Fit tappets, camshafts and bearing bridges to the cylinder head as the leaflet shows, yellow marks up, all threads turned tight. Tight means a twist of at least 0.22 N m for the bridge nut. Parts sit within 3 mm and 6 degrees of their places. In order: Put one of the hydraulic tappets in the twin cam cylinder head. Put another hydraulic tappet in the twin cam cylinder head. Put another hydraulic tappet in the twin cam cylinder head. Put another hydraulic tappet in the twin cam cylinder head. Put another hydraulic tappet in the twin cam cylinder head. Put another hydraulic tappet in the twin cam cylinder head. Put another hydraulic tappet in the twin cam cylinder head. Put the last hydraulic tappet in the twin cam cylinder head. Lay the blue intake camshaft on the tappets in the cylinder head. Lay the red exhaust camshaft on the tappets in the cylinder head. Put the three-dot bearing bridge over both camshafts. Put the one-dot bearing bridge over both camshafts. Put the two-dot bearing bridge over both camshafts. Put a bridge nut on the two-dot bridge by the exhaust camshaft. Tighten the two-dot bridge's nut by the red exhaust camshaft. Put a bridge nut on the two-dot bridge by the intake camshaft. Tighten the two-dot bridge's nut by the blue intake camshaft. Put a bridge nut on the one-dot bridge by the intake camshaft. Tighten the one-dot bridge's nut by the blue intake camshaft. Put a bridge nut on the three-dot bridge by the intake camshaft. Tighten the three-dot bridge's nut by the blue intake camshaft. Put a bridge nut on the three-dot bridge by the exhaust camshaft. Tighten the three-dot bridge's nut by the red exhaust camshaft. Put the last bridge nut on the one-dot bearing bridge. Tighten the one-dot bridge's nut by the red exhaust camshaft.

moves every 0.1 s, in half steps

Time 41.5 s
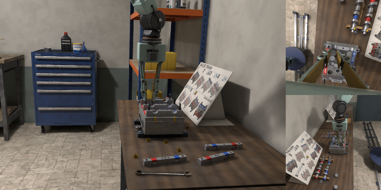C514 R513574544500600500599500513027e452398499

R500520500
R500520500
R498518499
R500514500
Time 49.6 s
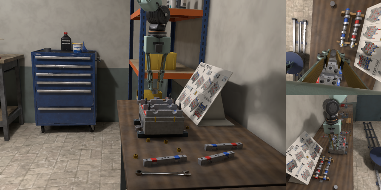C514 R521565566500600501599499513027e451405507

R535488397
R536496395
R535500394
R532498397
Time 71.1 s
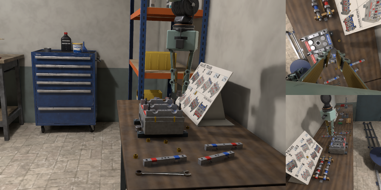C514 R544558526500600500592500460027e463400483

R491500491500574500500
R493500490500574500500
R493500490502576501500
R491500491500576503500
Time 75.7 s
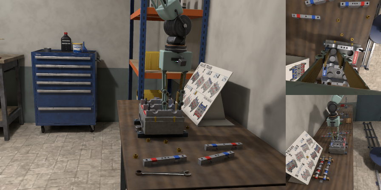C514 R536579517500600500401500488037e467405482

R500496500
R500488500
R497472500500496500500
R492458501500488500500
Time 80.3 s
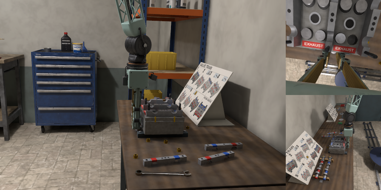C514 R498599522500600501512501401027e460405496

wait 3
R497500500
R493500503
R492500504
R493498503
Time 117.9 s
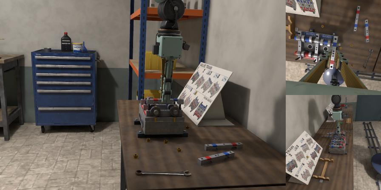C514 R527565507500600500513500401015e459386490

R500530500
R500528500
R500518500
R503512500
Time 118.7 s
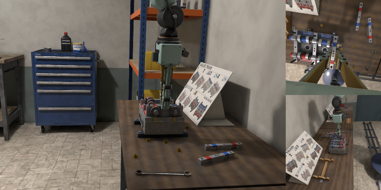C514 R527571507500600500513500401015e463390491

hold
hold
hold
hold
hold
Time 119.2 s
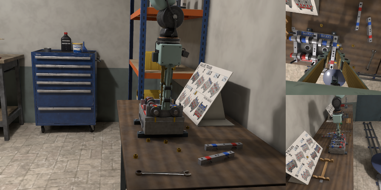C514 R527572507500600500512500401026e463390491

R500490500
R501476498
R507454497
R517440493500498500507
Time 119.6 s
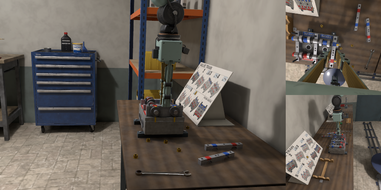C514 R528567507500600500512500401026e460387490

R536446484
R559466473500498500500
R582494465500498500500
R591516460500498500500
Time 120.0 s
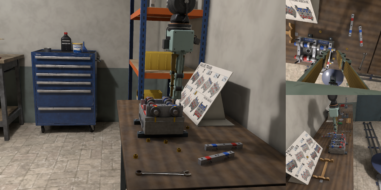C514 R537559503500600500513500401033e462387485

R595538458500496500500
R594550459
R594556459500496497500
R594560459
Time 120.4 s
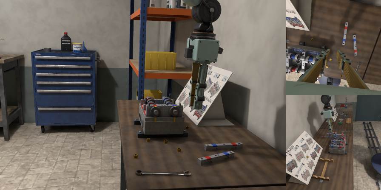C514 R559567493498600500516501401033e475403480

R592562458499498494500
R587562462499498494500
R580562464499496494500
R569564469
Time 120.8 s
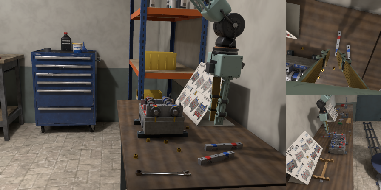C514 R577580485497600500518500402033e486423475

R548560478
R531552488
R514538495
R504526498
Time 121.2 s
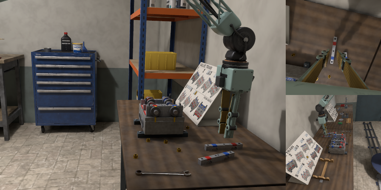C514 R585590482498600500519500402033e492435474

R500514500
R500506500
hold
hold
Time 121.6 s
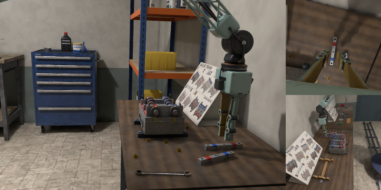C514 R585592482500600500518500402033e492436474

hold
R500508500
R497516500
R496526499500498500500
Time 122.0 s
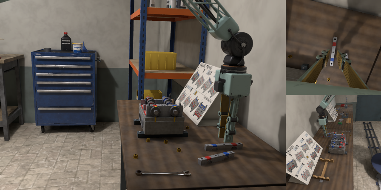C514 R584594482500600500518500402033e492436474

R496528499
R499530502
R500528500
R500520500
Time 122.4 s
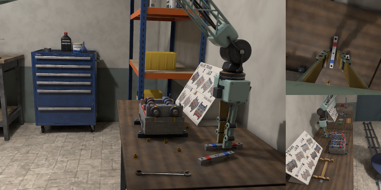C514 R584600482500600500519500402033e493440474

R500512500
hold
R500502500
R500500500501500498468
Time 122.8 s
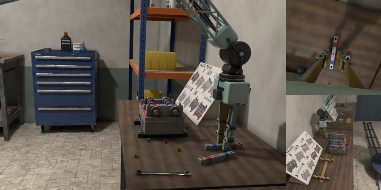C514 R584601482500600500519500402033e494441474

hold
hold
hold
hold
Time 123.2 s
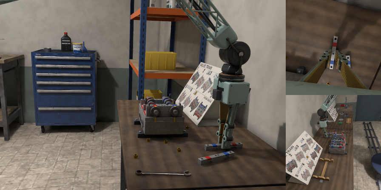C514 R584601482500600500519500402016e493441474

hold
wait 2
R500494500
R500486500
R494468505500494500500
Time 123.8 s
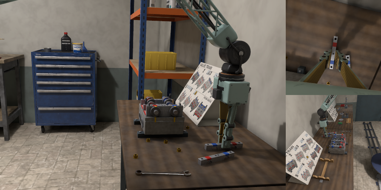C514 R584601482501600500519500402015e493440474

R488454513499484502500
R476440527499466502500
R466436540499450502500
R455434549499438502500
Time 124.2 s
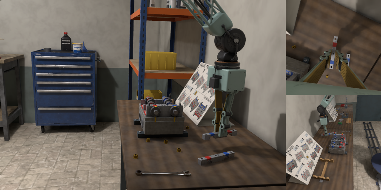C514 R579589487501600500541500409015e488428477

R449434557499430502500
R447434560499426504500
R445434562499424504500
R445434562499422504500
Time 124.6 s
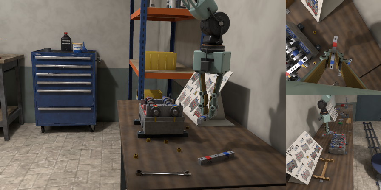C514 R568575499502600500582498443015e480412484

R445436562499424504500
R447442560499424504500
R445452562499424504500
R445468562500424503500
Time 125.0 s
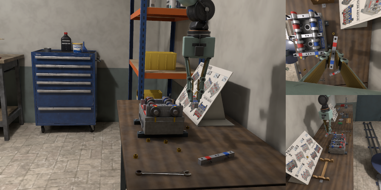C514 R557563512502600499600498496015e470400492

R448484561500424503500
R447496560500424503500
R445498562500424503500
R447498560500424503500
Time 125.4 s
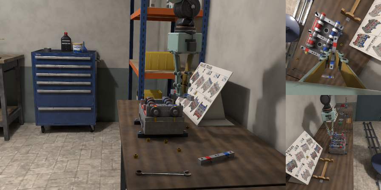C514 R545561525502600500586499550015e463394500

R447500560500424503500
R447500560500424503500
R447498560500424503500
R447500560500426503500
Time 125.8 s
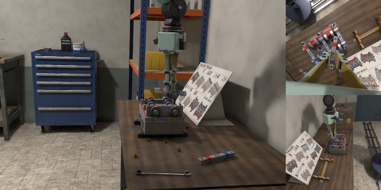C514 R534561538501600499546500589015e458390508

R446500557500428503500
R454500550502436501500
R461498543502446501500
R475500531502462501500
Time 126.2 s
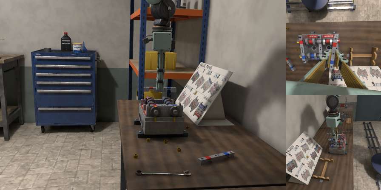C514 R524561549501600499500501600015e452388515

R483500520500474503500
R491504509
R496506502502496501500
R500506500
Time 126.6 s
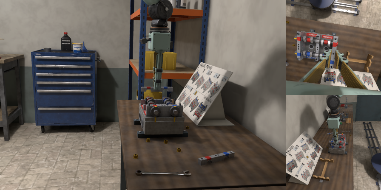C514 R522562552500600500488501599015e452388517

R500506500
hold
R500502500
hold
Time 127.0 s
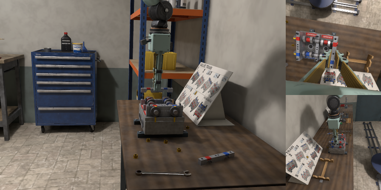C514 R522563552501600500487500599015e452389517

hold
R501506498
R501514498
R502524501
R500530500
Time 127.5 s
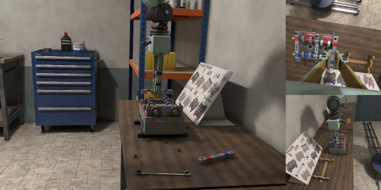C514 R522565552500600500488500599015e454391517

R500530500500500500500
R500526500
R500518500
R500512500
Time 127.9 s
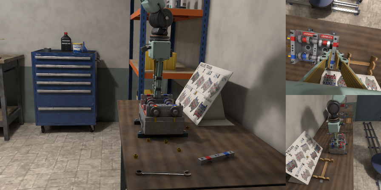C514 R522570552500600500488500599015e456394519

R500506500
hold
hold
hold
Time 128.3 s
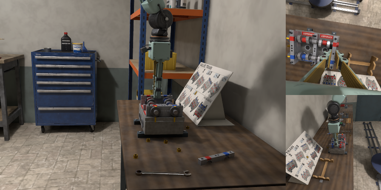C514 R522571552500600500488500599015e456394519

R500502500500500500510
hold
hold
hold
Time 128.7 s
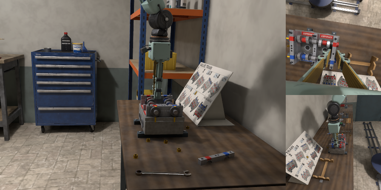C514 R522572552500600500488500599026e456395519

hold
R500500500
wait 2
R500490500
R501478498500502500500
R503460492500506500500
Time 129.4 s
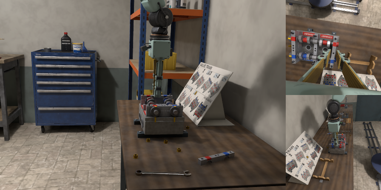C514 R522569551500600500489500599026e455393518

R507452483500514500500
R516460467500528500500
R526478450500542500507
R536494433499558502500
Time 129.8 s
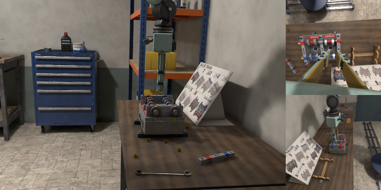C514 R526562543501600500513500599026e454388513

R541496419499568502500
R544498416500572500500
R545500414500572500500
R544500416498572499500
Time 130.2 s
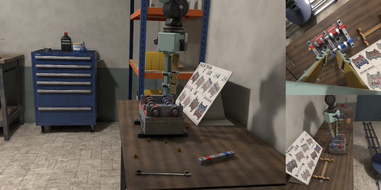C514 R535561525500600501562500579033e459389501

R545502414498572499500
R542502414498572499500
R545500414498572499500
R544500416498572499500
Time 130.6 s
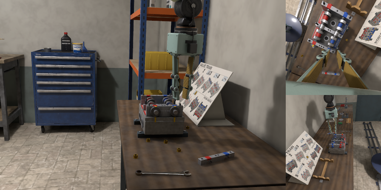C514 R545561507500600501593500536033e465392490

R545500414498572499500
R545504414497572500500
R544512416497572500500
R544526416497570498500
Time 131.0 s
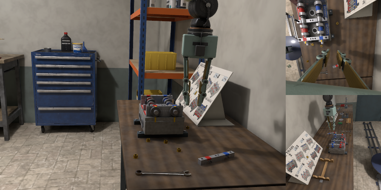C514 R554563489499600501598501483033e470396479

R544540416497570498500
R543552417498570499500
R542560422498568499500
R539560422497566498500
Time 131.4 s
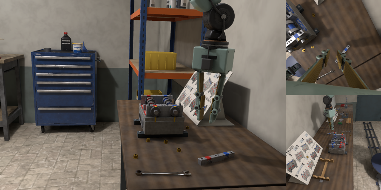C514 R563574472498600501577502437033e478407468

R540560425498564496500
R533560437498554496500
R526558450498542496500
R518550468498528496500
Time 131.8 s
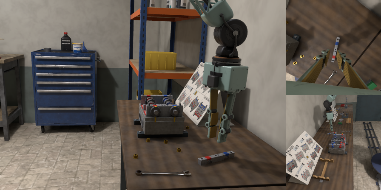C514 R569585460499600501551502414033e485419459

R511542481498514496500
R503530492497506498500
R500520500
R500510503
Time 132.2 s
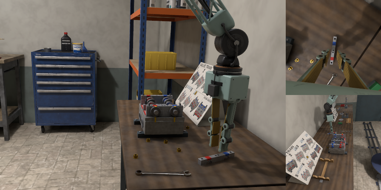C514 R570592457499600500545500410033e487424458

hold
R500502500
hold
hold
hold
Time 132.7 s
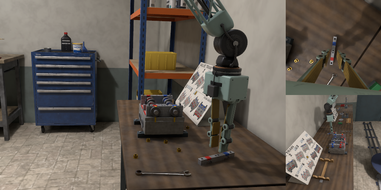C514 R570592458500600500545500411033e488424459

R499506502
R499516502
R497524500
R498528499
